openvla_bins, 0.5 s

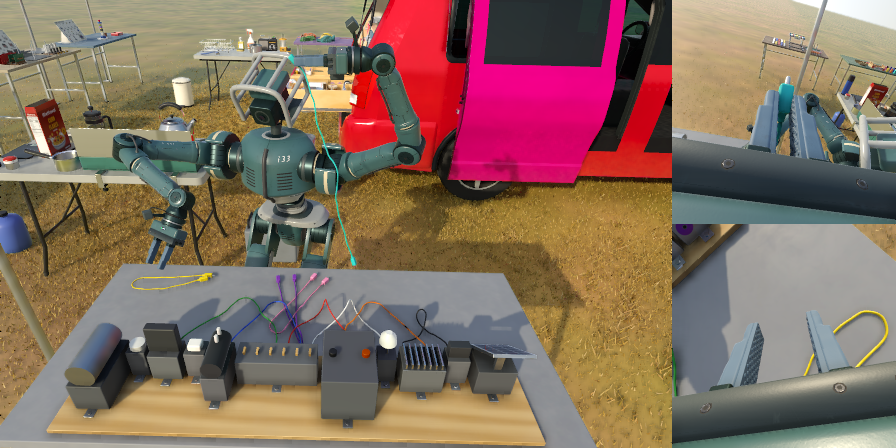R -551 118 1242, -36 93 -7, -85 -29 44, 42. L -92 -408 1015, -100 1 2, 1 -52 85, 12. Base. Camera 894, 2 -85 -52

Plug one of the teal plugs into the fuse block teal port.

128 128 128 128 128 128 97 128 128 128 128 128 128 0 130 89 128
